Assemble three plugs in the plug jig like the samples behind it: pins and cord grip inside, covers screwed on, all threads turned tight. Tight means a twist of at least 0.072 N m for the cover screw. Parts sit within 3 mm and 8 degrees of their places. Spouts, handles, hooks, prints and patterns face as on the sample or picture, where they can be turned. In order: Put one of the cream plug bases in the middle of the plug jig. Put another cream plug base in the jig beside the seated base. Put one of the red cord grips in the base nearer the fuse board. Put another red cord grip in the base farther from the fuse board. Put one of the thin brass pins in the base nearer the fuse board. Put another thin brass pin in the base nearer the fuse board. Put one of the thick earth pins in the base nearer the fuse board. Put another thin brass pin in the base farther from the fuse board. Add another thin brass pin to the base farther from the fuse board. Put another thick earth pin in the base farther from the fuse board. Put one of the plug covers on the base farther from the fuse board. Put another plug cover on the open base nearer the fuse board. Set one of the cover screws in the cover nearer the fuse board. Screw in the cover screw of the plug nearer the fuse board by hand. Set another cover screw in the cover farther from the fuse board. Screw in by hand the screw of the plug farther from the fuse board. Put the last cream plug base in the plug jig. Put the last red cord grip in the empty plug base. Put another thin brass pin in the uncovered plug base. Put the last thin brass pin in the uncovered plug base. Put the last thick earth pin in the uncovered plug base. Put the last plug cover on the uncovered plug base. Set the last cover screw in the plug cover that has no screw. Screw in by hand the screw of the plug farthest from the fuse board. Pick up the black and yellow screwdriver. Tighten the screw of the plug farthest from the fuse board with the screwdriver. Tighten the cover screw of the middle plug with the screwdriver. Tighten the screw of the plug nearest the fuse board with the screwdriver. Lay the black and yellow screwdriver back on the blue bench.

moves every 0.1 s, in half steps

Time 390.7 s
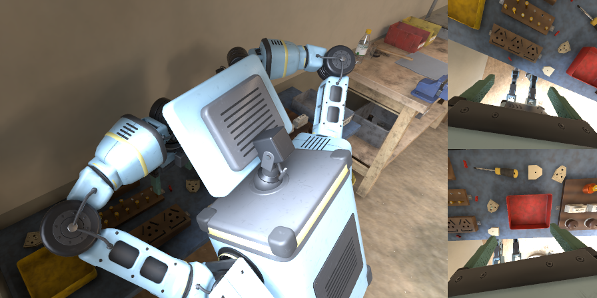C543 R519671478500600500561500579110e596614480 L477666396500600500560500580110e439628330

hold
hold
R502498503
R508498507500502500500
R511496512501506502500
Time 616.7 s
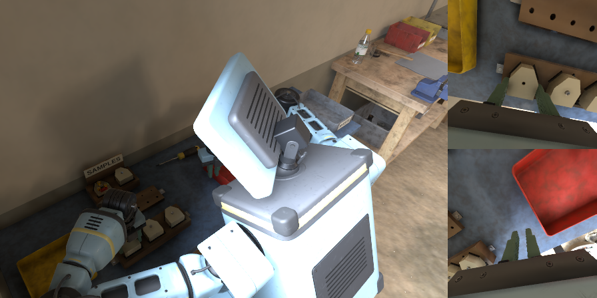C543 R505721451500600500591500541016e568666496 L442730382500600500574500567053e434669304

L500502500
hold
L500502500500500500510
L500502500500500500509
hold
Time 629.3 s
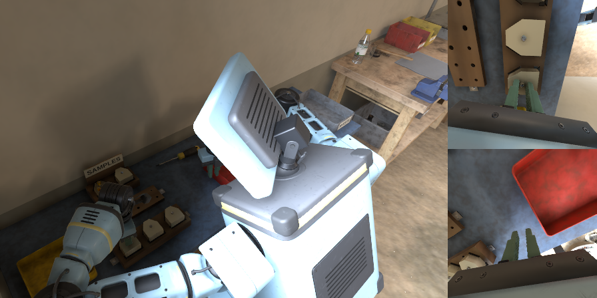C543 R505721451500600500591500541016e568666496 L440726383500600500551500414015e433666306

L500500500500396502485
L500500500500434500500
L500500500
hold
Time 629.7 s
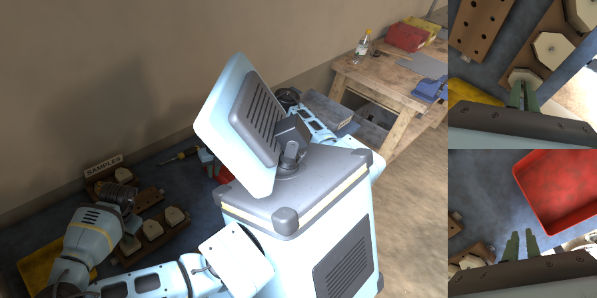C543 R505721451500600500591500541016e568666496 L440726384500600500591500458008e433667306

hold
hold
L500500500500546500500e498494500
L500500500500592500500
L500500500500608500500
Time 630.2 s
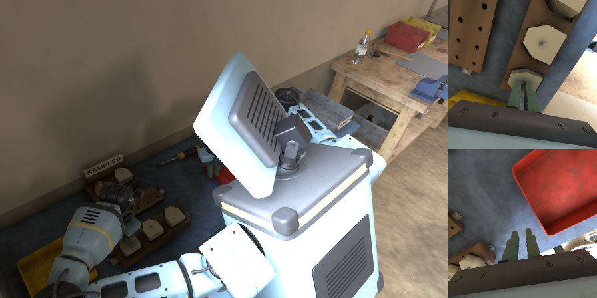C543 R505721451500600500591500541016e568666496 L440726383500600500578500438008e433666306

L500500500500610500500
L500500500500610500500e498496500
L500500500500610500500
L500500500500612498500
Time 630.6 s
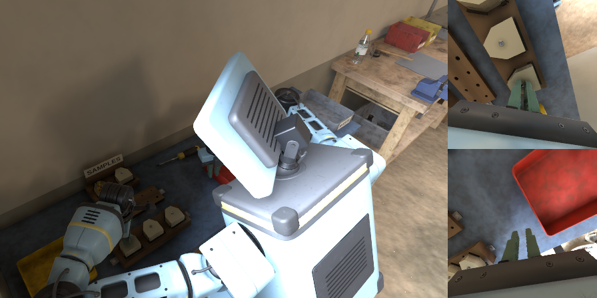C543 R505721451500600500591500541016e568666496 L440726384500600500508500400008e433666306

L500500500500612498500
L500500500500610500500e500498498
L500500500502610500500
L500500500500610500500
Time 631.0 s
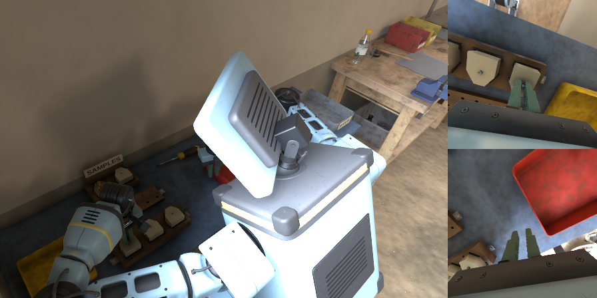C543 R505721451500600500591500541016e568666496 L440726384500600500425500434008e433666306

L500500500500610500500
Re500500502 L500500500500610500500e500496500
L500500500500610498500
L500500500500612498500
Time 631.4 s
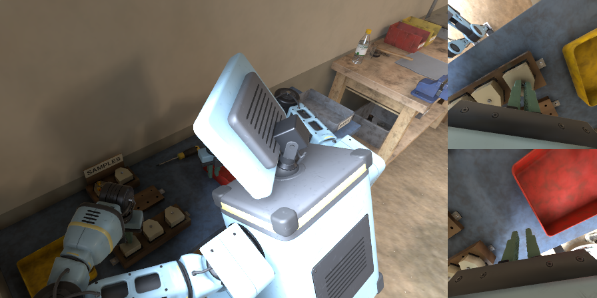C543 R505721451500600500591500541016e568666496 L440726383500600500401500511008e433666306

L500500500500612500500
L500500500502610500500e499496496
L500500500500610498500
L500500500500610500500
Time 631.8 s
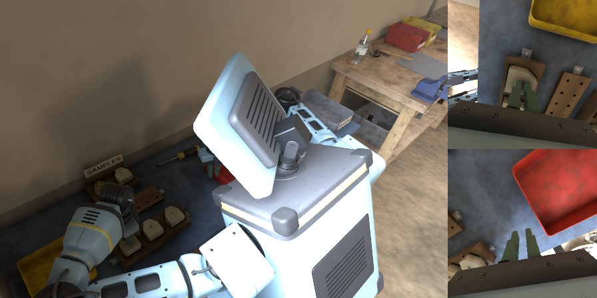C543 R505721451500600500591500541016e568666496 L440726384500600500441500581008e433666306

L500500500500610500500
L500500500500612500500
L500500500500612498500e498496500
L500500500500610498500
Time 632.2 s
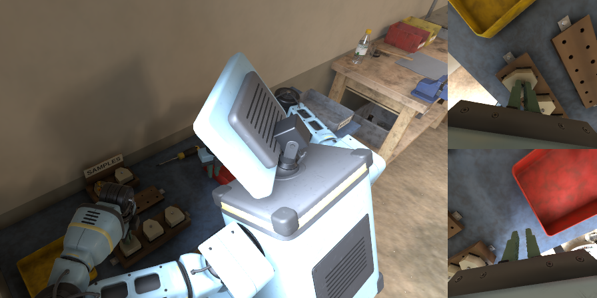C543 R505721451500600500591500541016e568666496 L440726384500600500520500598008e433667306

L500500500500610500500
L500500500500610500500
L500500500500610500500e500496498
Re500504500 L500500500500612500500
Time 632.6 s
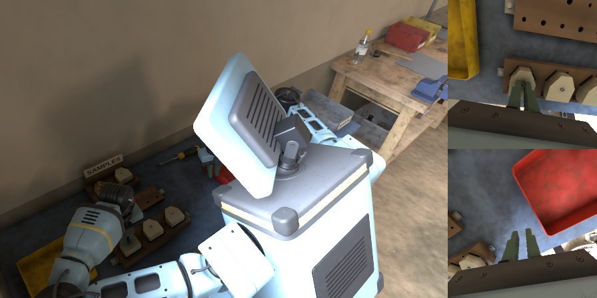C543 R505721451500600500591500541016e568665496 L440726384500600500579500561008e433667306

L500500500500604500510
L500500500500564500507
L500500500500522500500
L500500500500504500500
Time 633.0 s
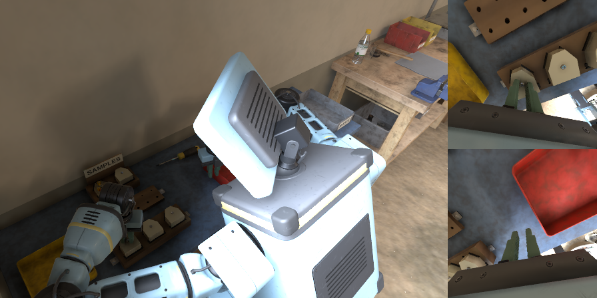C543 R505721451500600500591500541016e568666496 L440726384500600500600500505015e433667306

L500500500500492500500
L500500500500454500500
L498500500500412500500e500496500
L498500500500394500500
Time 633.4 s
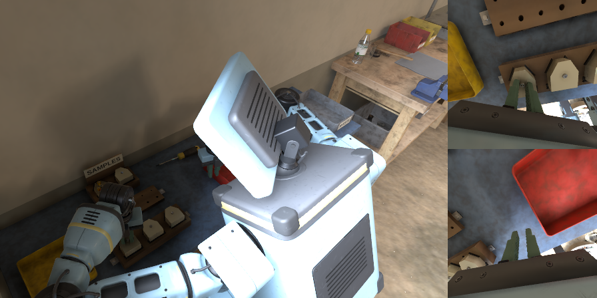C543 R505721451500600500591500541016e568666496 L440727384500600500593500538015e433667306

L500500500500390500500
L502500500500390500500
Re500500502 L500500500500390500500e500496500
L500500500500388500500
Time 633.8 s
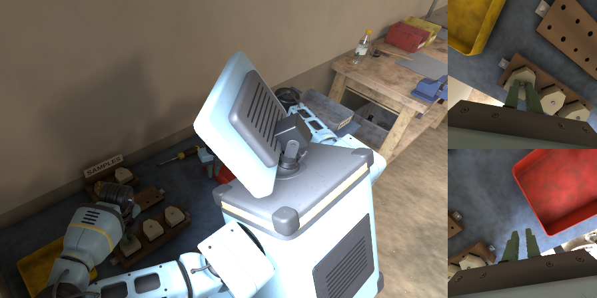C543 R505721451500600500591500541016e568666496 L440726384500600500545500589015e433667306

L500498500500388500500
L500498500500390500500
L500502500498390500500e499498502
L500502500498390500500
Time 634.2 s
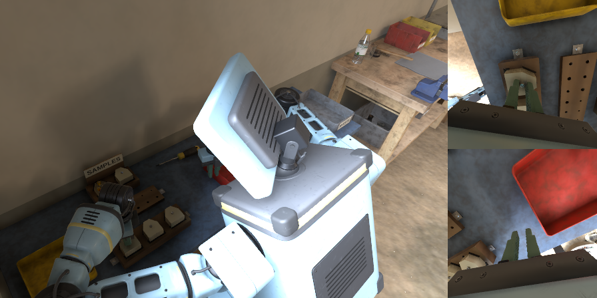C543 R505721451500600500591500541016e568666496 L440726384500600500455500589015e433667306

L500500500500390500500
L500500500500388500500e500498498
Re500510502 L500500500500388500500
L500500500500390502500e498496500
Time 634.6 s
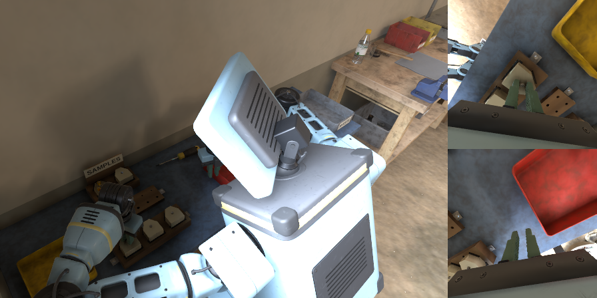C543 R505721451500600500591500541016e568666496 L440726384500600500404500527015e433667306

L500500500499390502500
L500498500500390500500
L500500498500390500500
L500500500500390500500e498498500
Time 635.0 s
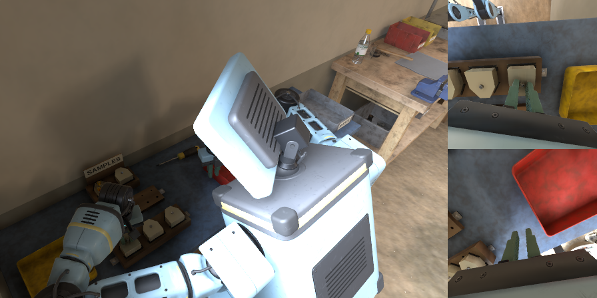C543 R505721451500600500591500541016e568667496 L440726383500600500415500448015e433667306

L500500500500388500500
L500500500500388500500
L500500500498390500500e499498502
L500500500498390500500
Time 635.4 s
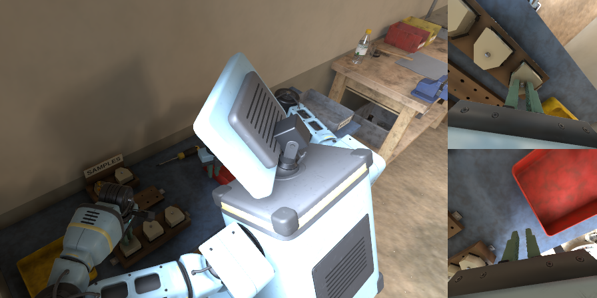C543 R505721451500600500591500541016e568666496 L440726383500600500481500402015e433667306

L500500500500390500500
L500502500500390500500e500498498
L500500500500390502500
L500498500499388502500
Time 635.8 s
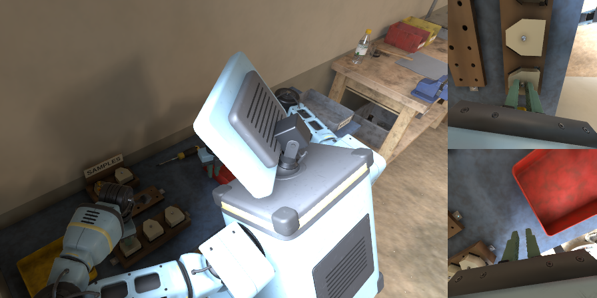C543 R505721451500600500591500541016e568666496 L440726384500600500559501420015e433666306

L500500500498396500500
L500500500500436500500
hold
L500500500500496500500
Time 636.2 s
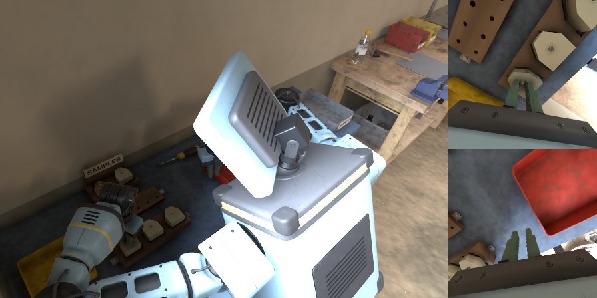C543 R505721451500600500591500541016e568666496 L440726383500600500590500457015e433667306

L500500500500500500485
hold
hold
hold
hold
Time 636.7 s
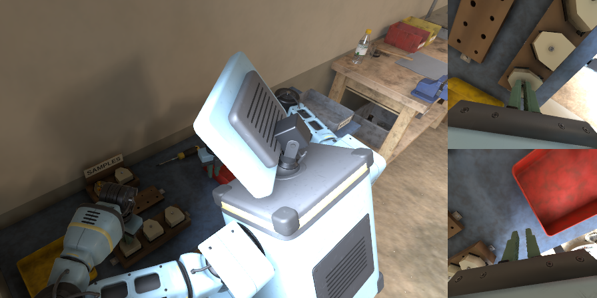C543 R505721451500600500591500541016e568666496 L440726383500600500591500458007e433667306

hold
L500500500500546500500e498494500
L500500500500592498500
L500500500500608498500
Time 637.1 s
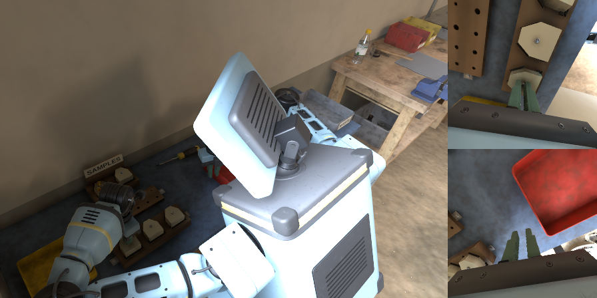C543 R505721451500600500591500541016e568666496 L440726383500600500564500423007e433666306

L500500500500610500500e500498498
L500500500502610500500
L500500500502610500500
L500500500500610500500
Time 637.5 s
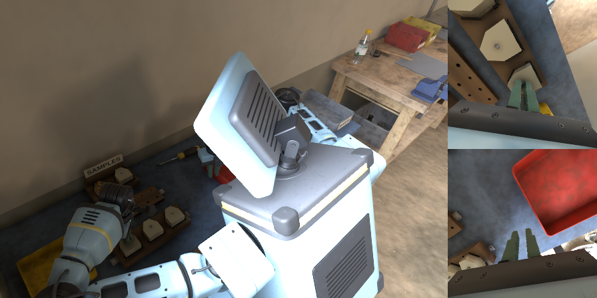C543 R505721451500600500591500541016e568666496 L440726383500600500487500401007e433667306

L500500500500610500500e499496502
L500500500500610500500
L500500500500612500500
L500500500500612500500
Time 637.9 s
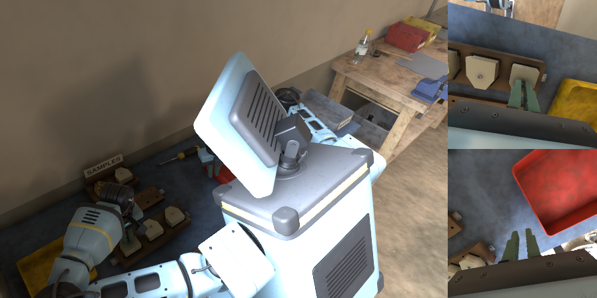C543 R505721451500600500591500541016e568666496 L440726384500600500418500443007e433666306

L500500500500610498500e498498500
L500500500500610498500
L500500500500610500500
L500500500500610500500
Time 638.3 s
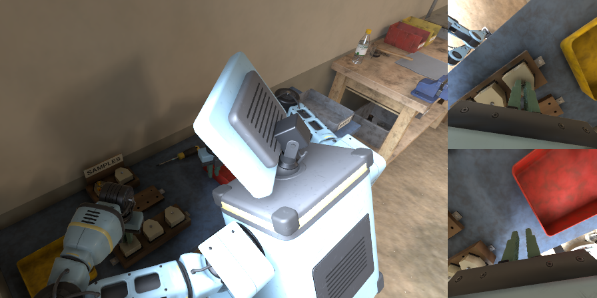C543 R505721451500600500591500541016e568666496 L440726384500600500402500521007e433667306

Re500498500 L500500500500612500500e500496500
L500500500500612500500
L500500500500610498500
L500500500500610498500
